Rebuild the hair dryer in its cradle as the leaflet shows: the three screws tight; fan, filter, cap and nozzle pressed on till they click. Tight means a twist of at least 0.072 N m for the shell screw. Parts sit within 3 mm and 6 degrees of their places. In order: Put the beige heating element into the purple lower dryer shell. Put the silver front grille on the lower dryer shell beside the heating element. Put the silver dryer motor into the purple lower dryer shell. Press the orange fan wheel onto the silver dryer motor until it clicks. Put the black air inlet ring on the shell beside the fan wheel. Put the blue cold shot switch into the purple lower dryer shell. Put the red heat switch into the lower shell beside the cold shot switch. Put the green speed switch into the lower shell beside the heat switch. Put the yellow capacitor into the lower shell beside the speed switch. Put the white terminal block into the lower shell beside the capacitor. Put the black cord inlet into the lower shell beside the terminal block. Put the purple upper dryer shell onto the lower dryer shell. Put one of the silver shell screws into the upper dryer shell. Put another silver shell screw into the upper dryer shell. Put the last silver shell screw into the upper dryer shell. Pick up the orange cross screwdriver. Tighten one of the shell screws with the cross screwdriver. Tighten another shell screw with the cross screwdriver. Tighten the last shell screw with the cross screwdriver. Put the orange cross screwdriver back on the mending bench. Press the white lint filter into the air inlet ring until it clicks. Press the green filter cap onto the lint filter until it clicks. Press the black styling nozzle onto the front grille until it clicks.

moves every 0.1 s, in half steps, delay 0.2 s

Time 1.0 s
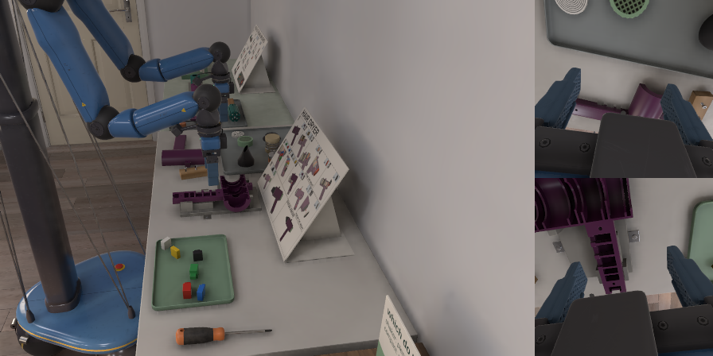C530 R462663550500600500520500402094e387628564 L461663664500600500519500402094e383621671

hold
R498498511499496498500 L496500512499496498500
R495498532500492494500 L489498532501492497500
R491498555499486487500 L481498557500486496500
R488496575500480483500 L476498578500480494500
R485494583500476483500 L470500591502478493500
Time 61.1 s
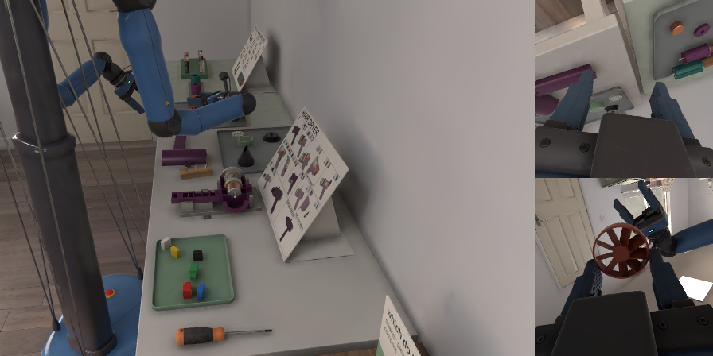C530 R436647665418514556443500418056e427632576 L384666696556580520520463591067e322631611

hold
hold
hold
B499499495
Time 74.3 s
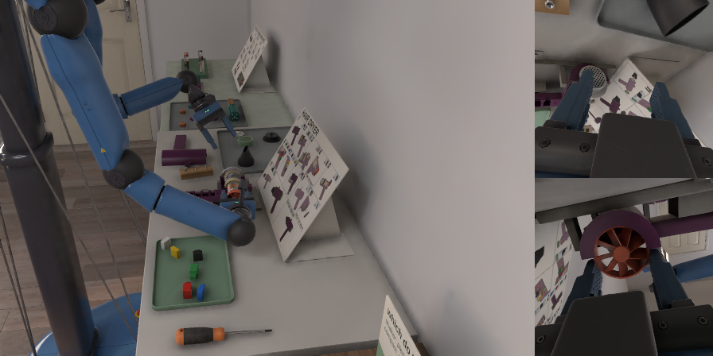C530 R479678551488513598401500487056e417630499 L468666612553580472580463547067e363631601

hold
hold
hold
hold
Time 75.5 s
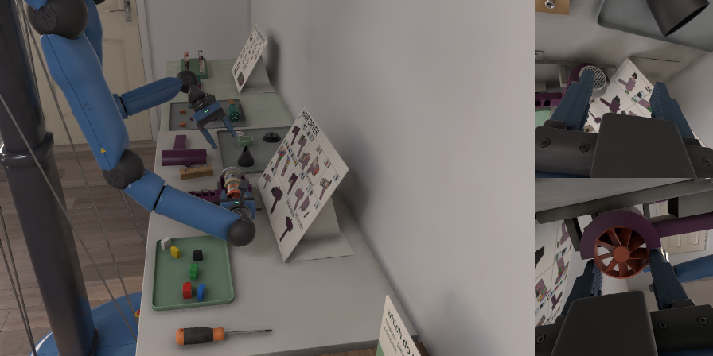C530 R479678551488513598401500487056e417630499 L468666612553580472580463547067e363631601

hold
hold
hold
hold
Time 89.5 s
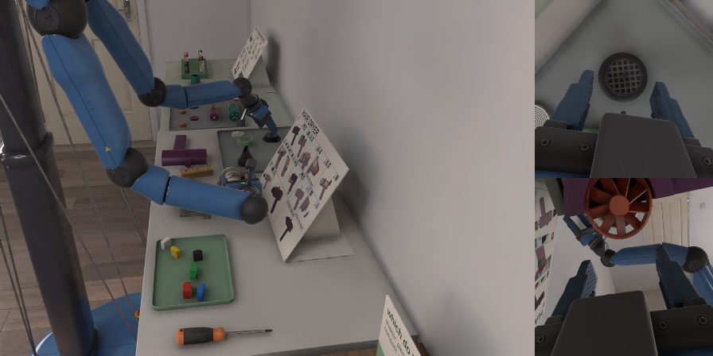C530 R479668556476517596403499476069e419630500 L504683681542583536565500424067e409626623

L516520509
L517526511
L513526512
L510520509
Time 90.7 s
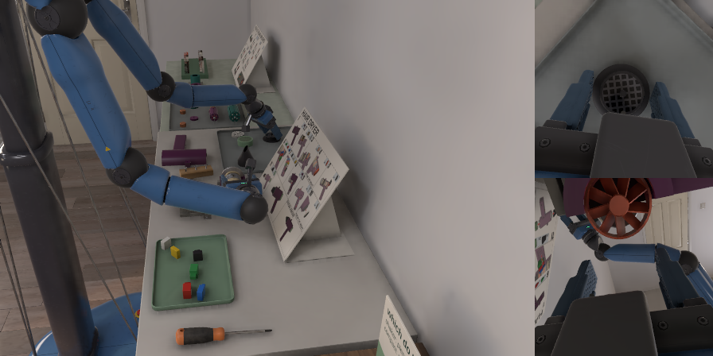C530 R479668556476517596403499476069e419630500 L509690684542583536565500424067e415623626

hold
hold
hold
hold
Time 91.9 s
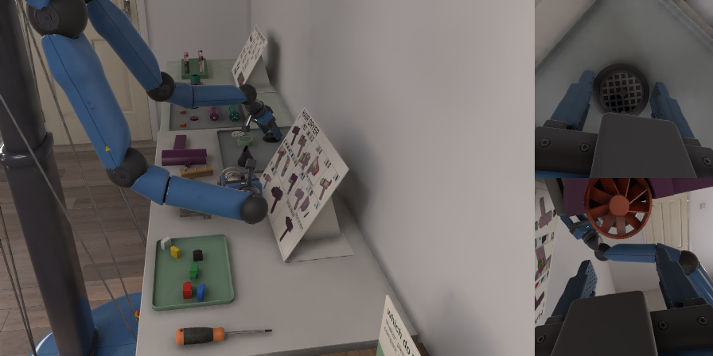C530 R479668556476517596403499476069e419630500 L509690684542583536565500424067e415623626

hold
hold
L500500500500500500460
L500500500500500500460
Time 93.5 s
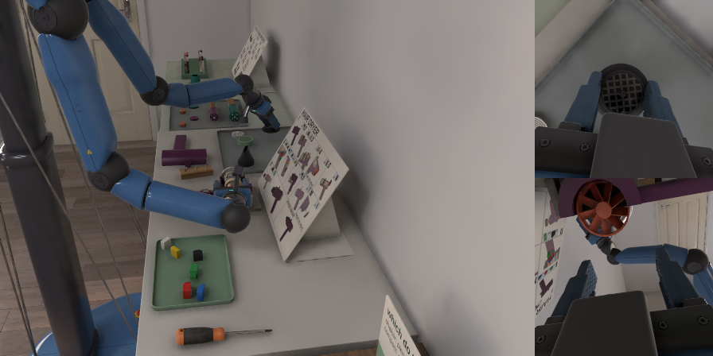C530 R474668544492518598400502492069e403633499 L507675682548578539565498424050e406627621

R499502496500502500500 L487458494508500486500
L495480498
hold
hold
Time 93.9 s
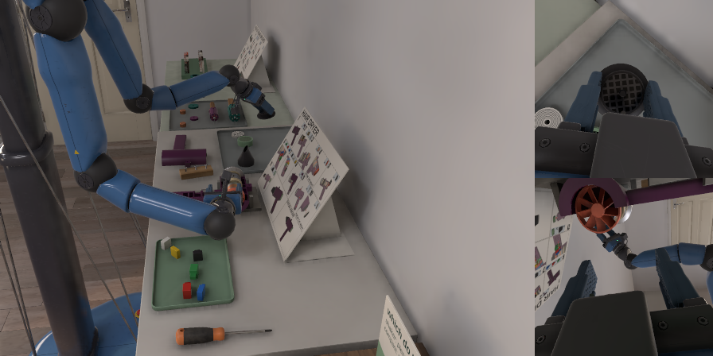C530 R472668541497517598400503497069e400633499 L502662680557569544564495424050e398630617

hold
hold
hold
hold
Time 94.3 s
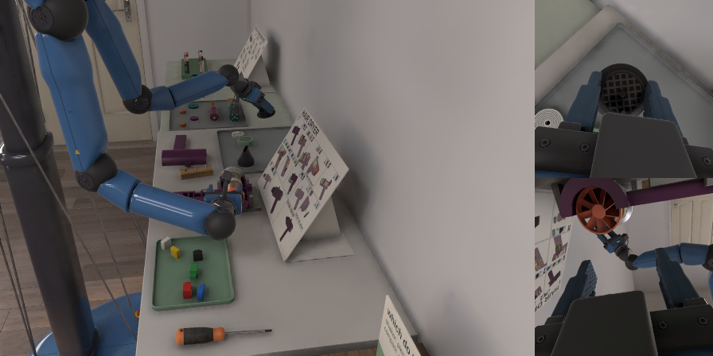C530 R473668541497517598400503496069e400633499 L502662680557569544564495424050e398630617

hold
hold
B499498499
B498492499
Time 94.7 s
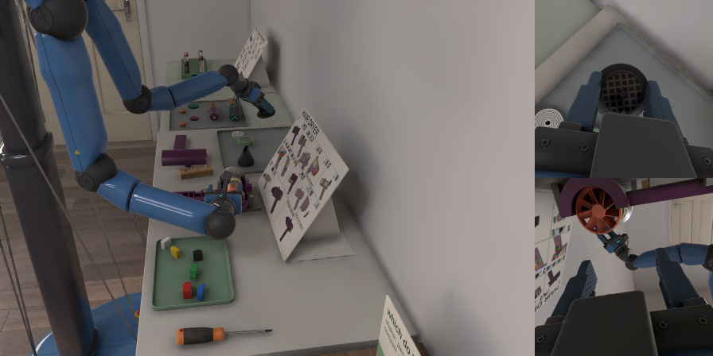C530 R473668541497517598400503496069e400633499 L502662680557569544564495424050e398630617

B495484500
B493477501
B491471500
B489465500
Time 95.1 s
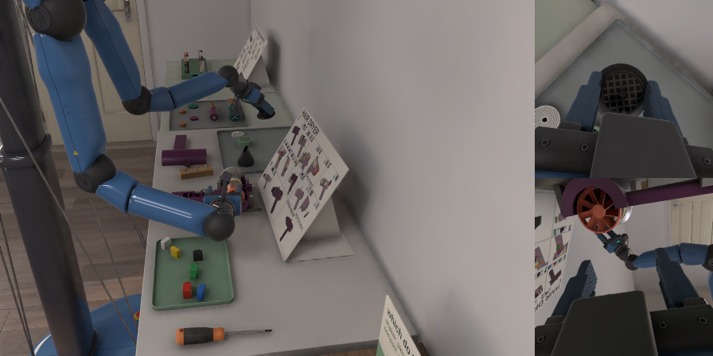C530 R472669537497518598400503496069e399633493 L502663676557569544564495424050e397630611

B487460500
R499498498 B486456500
B485453500
B485451500
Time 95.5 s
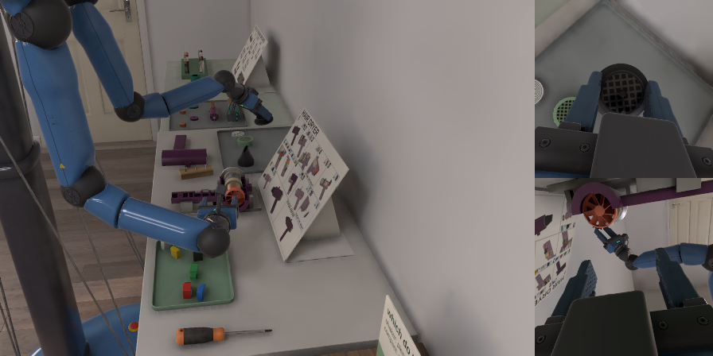C530 R470668520497518598400503496069e397633475 L499662658557569544564495423050e395630593

B485451500
B485452500
B485453500
L499500503 B486456500
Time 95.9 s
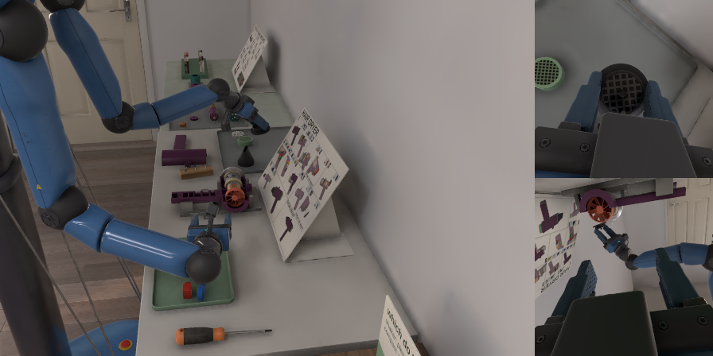C530 R467668497497517598400503496069e394633453 L496662636557569544564495423050e392630570

B488461500
B489466500
B491472500
B493478500
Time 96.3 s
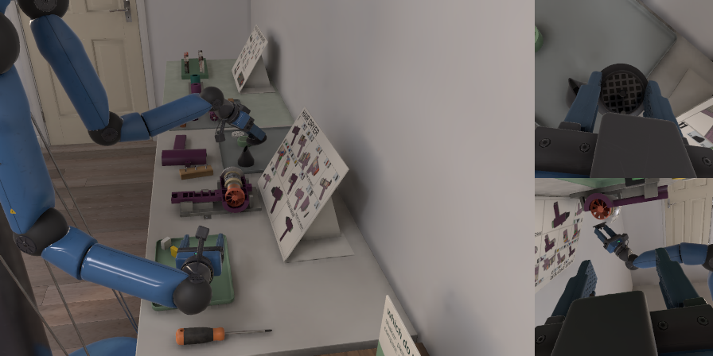C530 R464668477497517598400503496069e391633434 L494662616557569544564495423050e389630552

B496485500
hold
hold
hold
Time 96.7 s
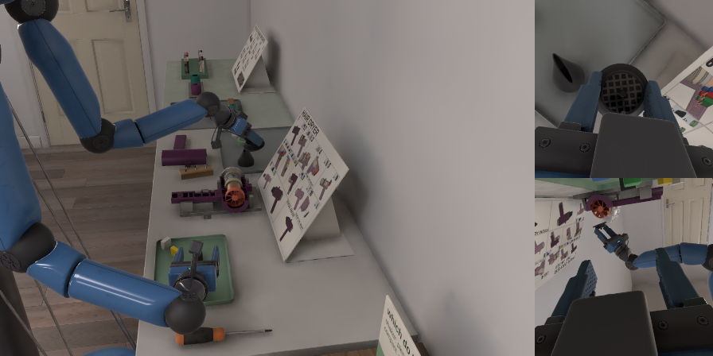C530 R463668468497517598400503496069e390633427 L492662607557569544564496424050e388630545

hold
hold
hold
hold
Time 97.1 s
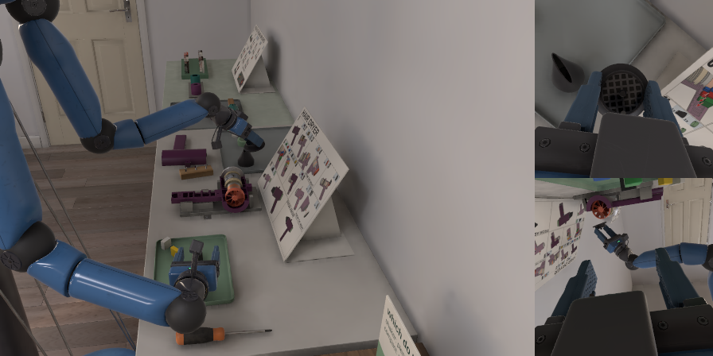C530 R463668470497518598400503496069e390633427 L493662609557569544564495424050e388630545

hold
hold
hold
hold
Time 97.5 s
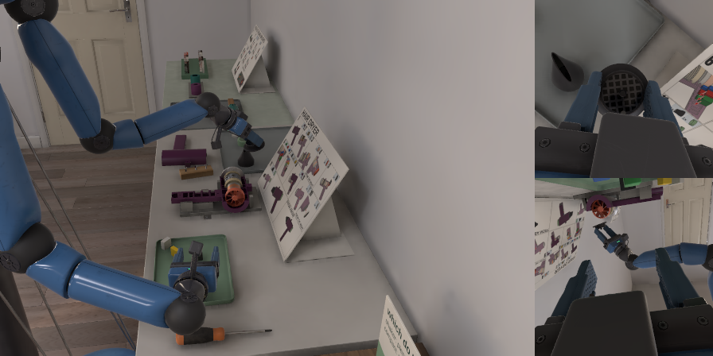C530 R463668469497517598400503496069e390633427 L492662608557569544564495423050e388630545

hold
hold
hold
hold
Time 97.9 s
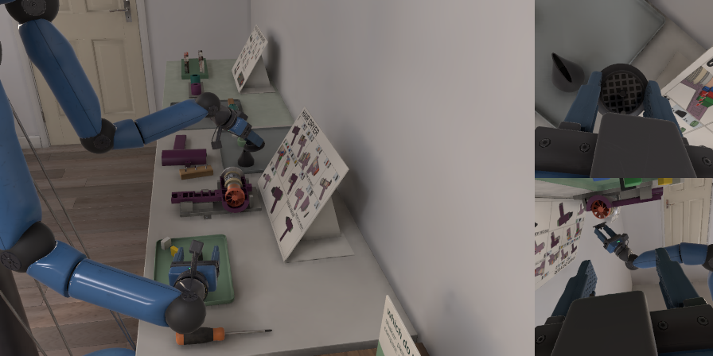C530 R463668469497517598400503496069e390633427 L492662608557569544564495423050e388630545

L497488482508510514500
L493476460516522530500
L488470440522534545500
L487472426529544558500
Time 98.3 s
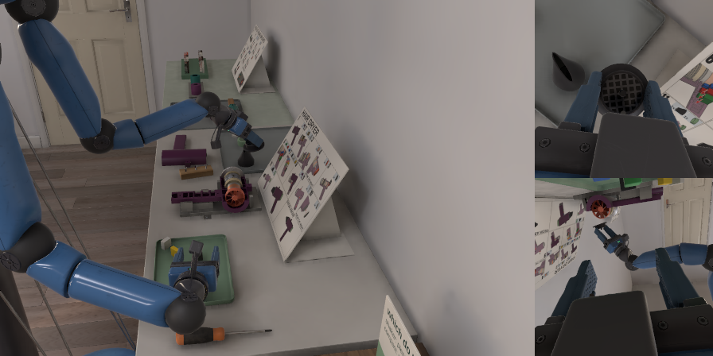C530 R463668469497517598400503496069e390633427 L492660605555571544560503420050e389630544

L486480418533548564500
L484490414534550566500
L482498415535550568500
L483504417537550567500
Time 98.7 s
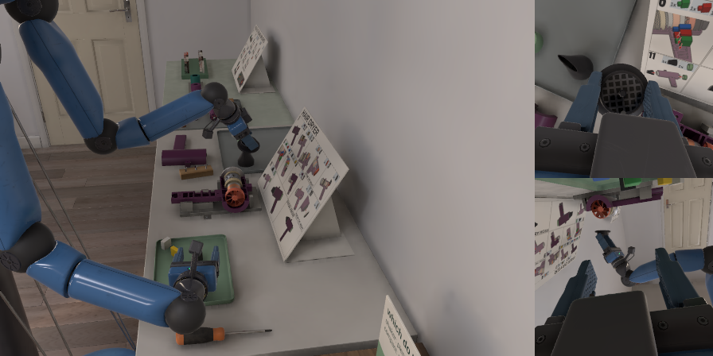C530 R463668469497517598400503496069e390633427 L489655589536581546522541411050e394629541

L485508416537550567500
L485512416538550567500
L485514416540550564500
L485516416540548564500
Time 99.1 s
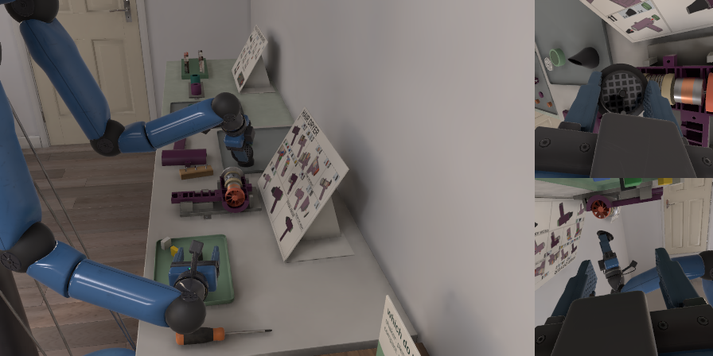C530 R463668469497517598400503496069e390633427 L486656570514579559463560429050e400627534

L487520417541544561500
L491528422539540558500
L493550443529528542500
L496568467516516524500
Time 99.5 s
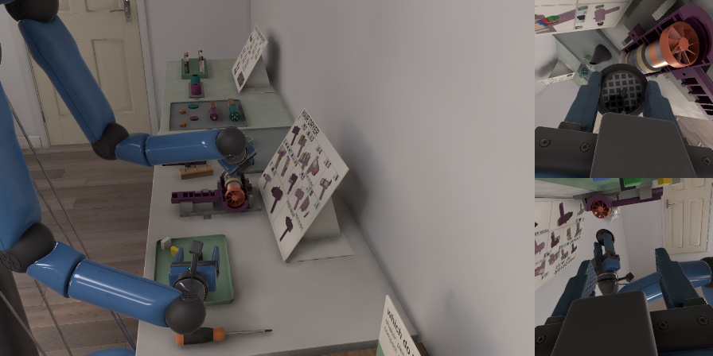C530 R463668469497517598400503496069e390633427 L483660552504561579417546468050e404625524

L497564486506508510500
L499546496
L500524500
hold
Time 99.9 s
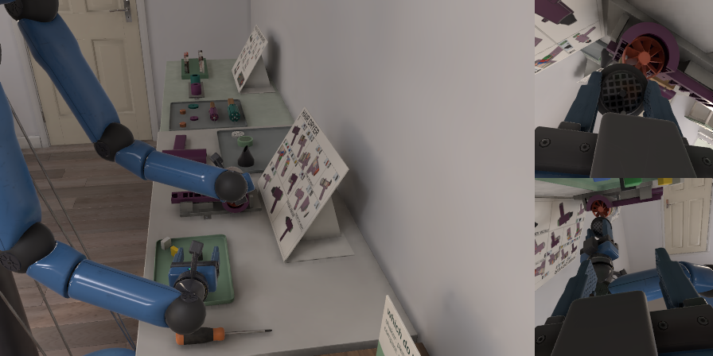C530 R463668469497517598400503496069e390633427 L482673545503552586407534483050e407623521

hold
hold
hold
hold
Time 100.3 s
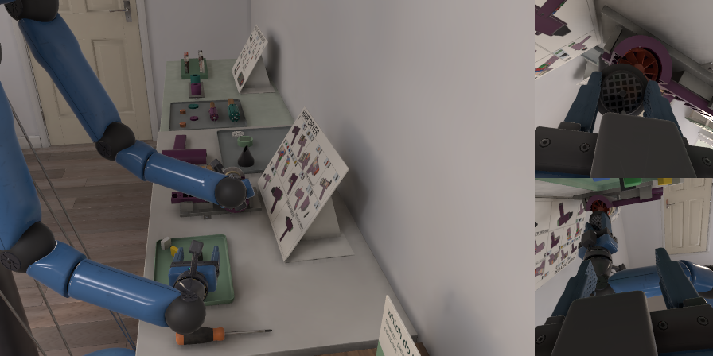C530 R463668469497517598400503496069e390633427 L482675545504552585408534483050e407623521

L501498502
hold
hold
hold
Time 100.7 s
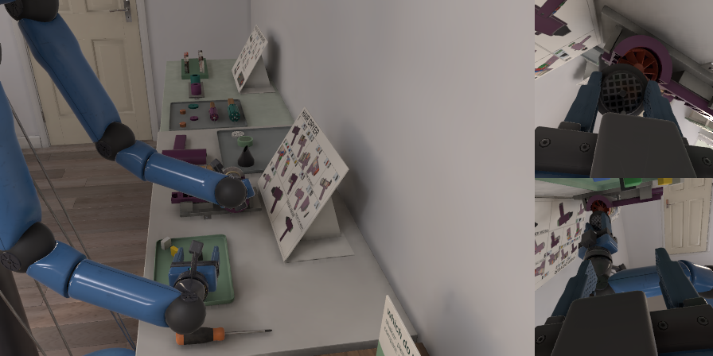C530 R463668469497517598400503496069e390633427 L482675545504553585408534483050e407623521

L498500501
hold
hold
hold
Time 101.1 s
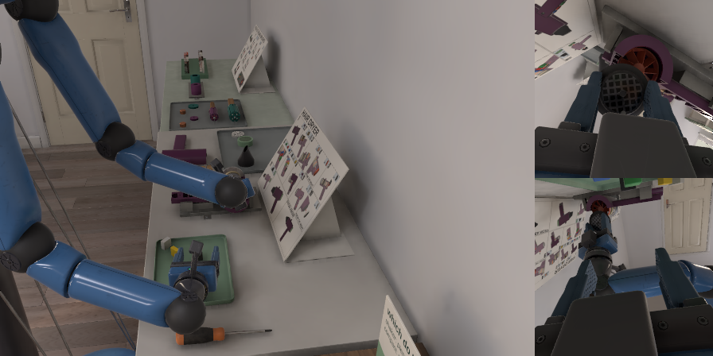C530 R463668469497517598400503496069e390633427 L482675545504553585408534483050e407623521

hold
hold
hold
hold
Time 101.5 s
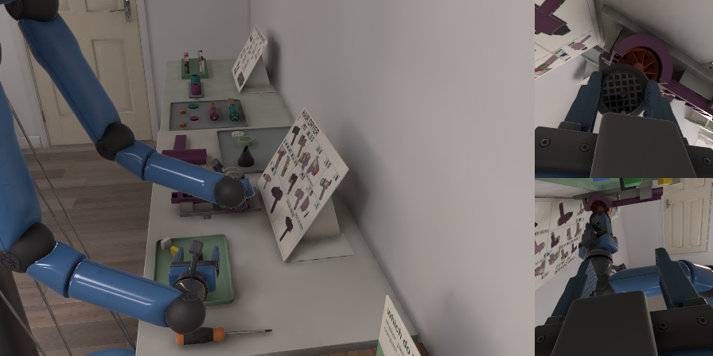C530 R463668469497517598400503496069e390633427 L482675545504553585408534483050e407623521

hold
hold
hold
hold
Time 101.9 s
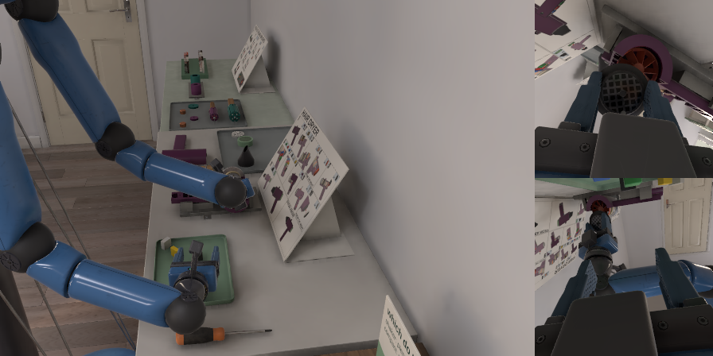C530 R463668469497517598400503496069e390633427 L482675545504553585408534483050e407623521

hold
hold
hold
hold
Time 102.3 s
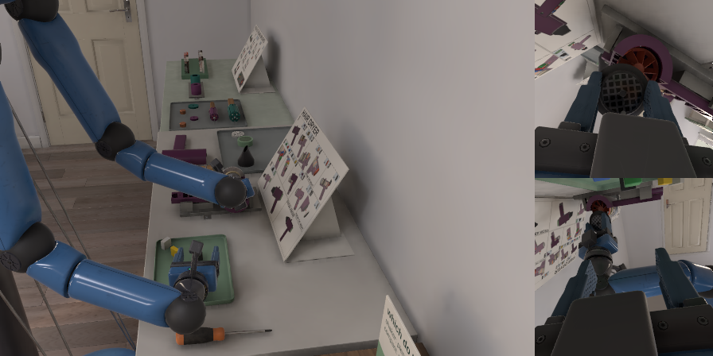C530 R463668469497517598400503496069e390633427 L482675545504553585408534483050e407623521

hold
hold
hold
hold
